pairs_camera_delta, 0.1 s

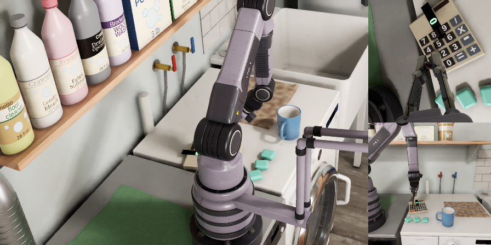R 135 22 1727, -48 60 64, 51 -40 76, 7. Camera 1182, -11 -81 -58

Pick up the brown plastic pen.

position x=+1 y=+8 z=+5 grip=-7
